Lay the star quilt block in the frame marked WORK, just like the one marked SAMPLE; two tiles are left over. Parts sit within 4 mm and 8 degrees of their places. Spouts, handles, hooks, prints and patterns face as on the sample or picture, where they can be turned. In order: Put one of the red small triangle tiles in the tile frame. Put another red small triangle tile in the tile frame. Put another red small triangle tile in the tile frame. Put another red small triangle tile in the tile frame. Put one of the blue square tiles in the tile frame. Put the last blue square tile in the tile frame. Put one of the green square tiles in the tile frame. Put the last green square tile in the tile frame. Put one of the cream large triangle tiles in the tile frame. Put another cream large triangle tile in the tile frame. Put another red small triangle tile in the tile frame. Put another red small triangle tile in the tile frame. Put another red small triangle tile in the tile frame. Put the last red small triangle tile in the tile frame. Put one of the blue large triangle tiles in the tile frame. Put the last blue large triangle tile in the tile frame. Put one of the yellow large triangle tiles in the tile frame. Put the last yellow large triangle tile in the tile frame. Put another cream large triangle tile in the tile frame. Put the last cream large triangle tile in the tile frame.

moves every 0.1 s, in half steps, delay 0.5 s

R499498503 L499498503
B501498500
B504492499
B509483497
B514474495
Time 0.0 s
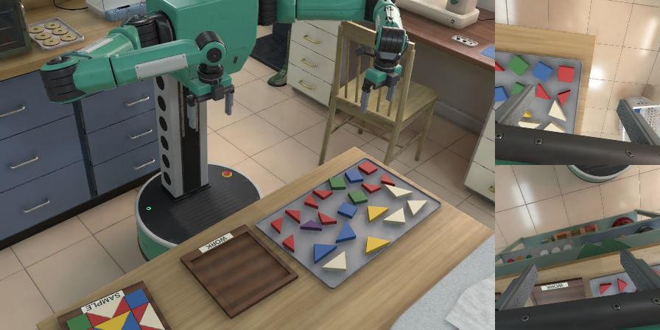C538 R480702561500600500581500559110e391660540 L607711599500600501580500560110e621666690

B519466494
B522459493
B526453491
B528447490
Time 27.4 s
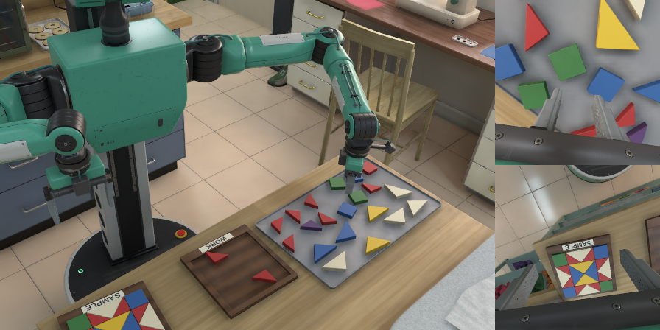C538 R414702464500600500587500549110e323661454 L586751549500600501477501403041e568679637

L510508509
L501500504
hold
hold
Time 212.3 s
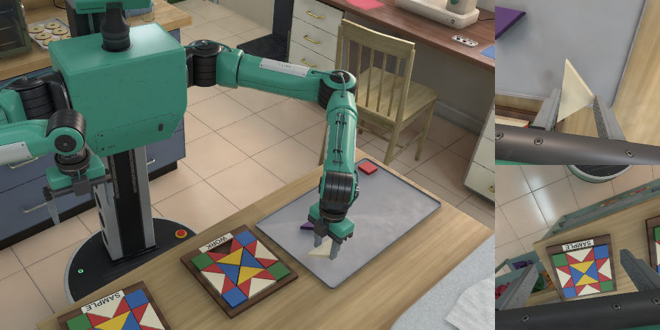C538 R414702464500600500587500549110e323663455 L555751484500600500564500423043e569683575

L389502517500502500500e482500456
L389508517500504500500e477504449
L393514516e477508449
L406522516501502502500e475516450
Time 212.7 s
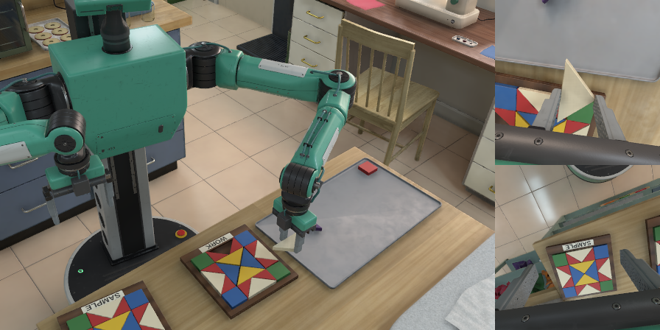C538 R414702464500600500587500549110e323664455 L532749487500600500563501422043e568682572

Re504504499 L423520511
L448514509e483510470
L469512507
L485514506
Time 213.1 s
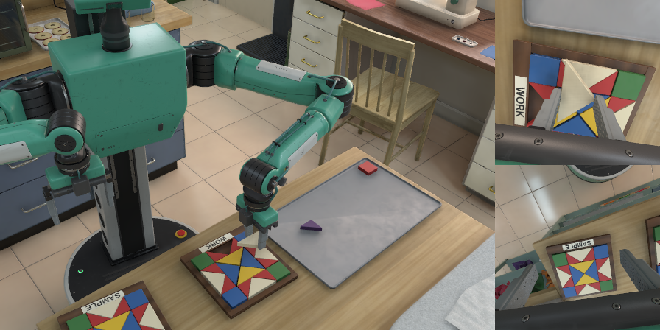C538 R414702464500600500587500549110e323663455 L509750490500600500561500421043e564682564

hold
hold
hold
hold
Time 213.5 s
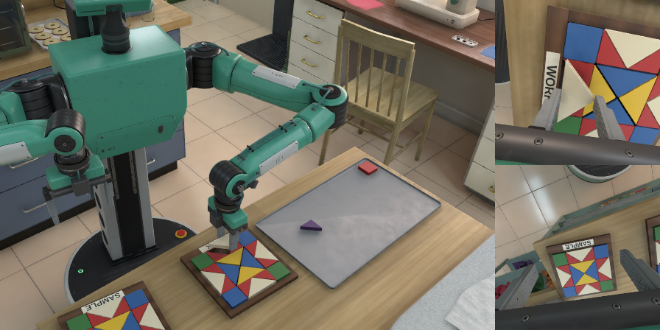C538 R414702464501600500587500549110e323663455 L492753492500600501561501420043e560684555

hold
hold
L501500504
hold
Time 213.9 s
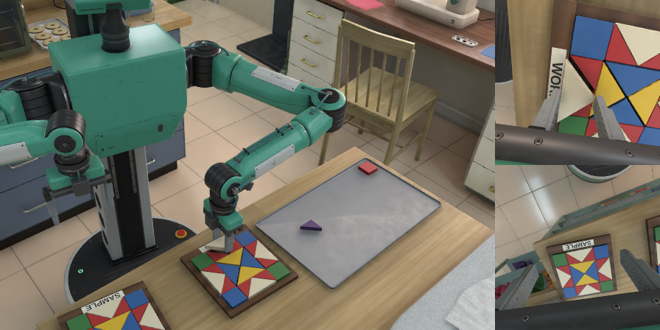C538 R414702464500600500587500549110e323663455 L490755493499600501561501420043e559686554

hold
L501498502
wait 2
L501504502
L501510502
L501514502500502500500
L501512502
L500510500
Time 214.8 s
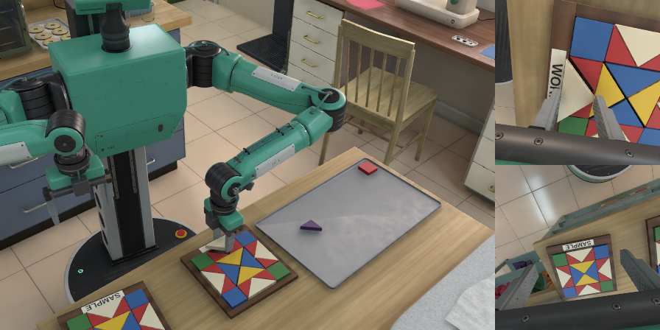C538 R414702464500600500587500549110e323663455 L491756493499600501561501420043e559686554

L501506497
L501504497
L502504499
L501502502
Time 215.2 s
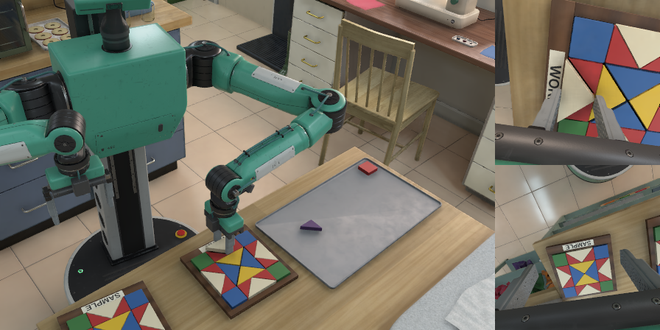C538 R414702464500600500587500549110e323663455 L491758493500600501560501420043e559687554

L501500502500500500510
L499500503500500500505
hold
hold
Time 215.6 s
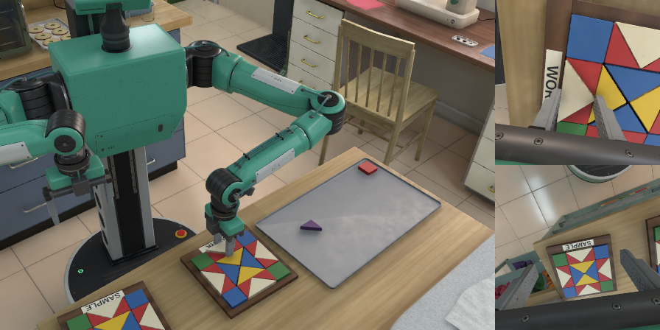C538 R414702464500600500587500549110e323663455 L491760492499600501560501420043e559688554

L501498502
hold
hold
L501490502
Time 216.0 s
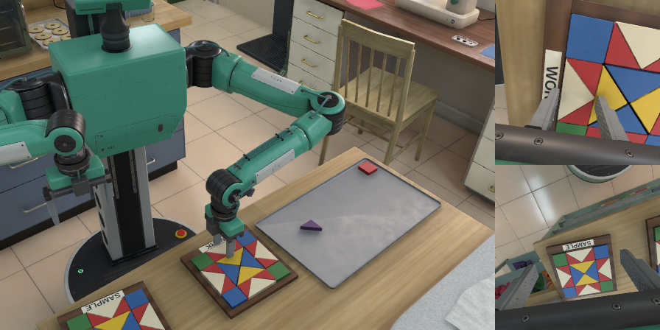C538 R414702464500600500587500549110e323663455 L491760492499600501560501420048e559688554

L501482502
L501480502
L501480502
L507472502
L513460500500500500540
L518448498500500500540
L526438495500500500540
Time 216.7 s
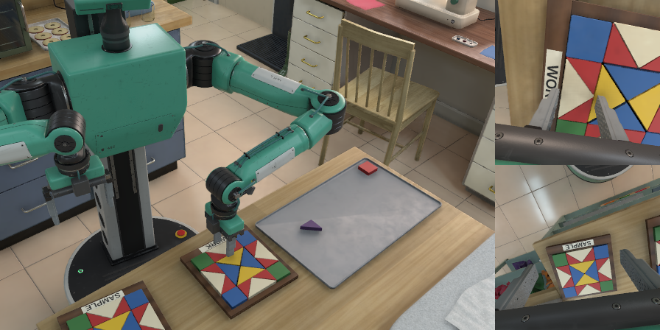C538 R414702464500600500587500549110e323663455 L491758492500600501560501420048e559687554

L532432495500500500538
L537432495e509462518
L540432494
L541432491
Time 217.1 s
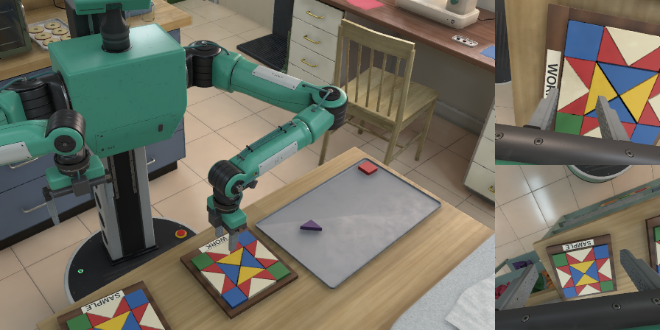C538 R414702464500600500587500549110e323663455 L493752492499600501560501420061e560685555

L543430490
L543434490
L542442493
L534452494
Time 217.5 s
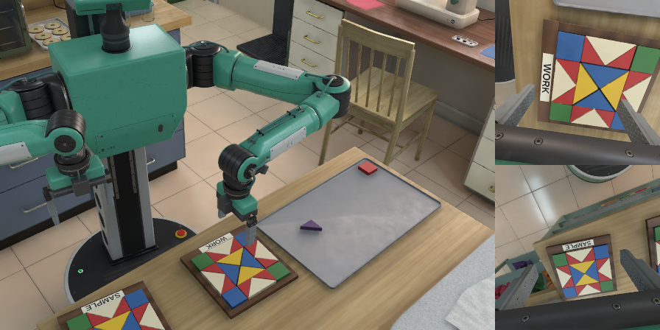C538 R414702464500600500587500549110e323664455 L500738490499600501560501420110e562678559

L524466495
L515480499
L506490500
hold
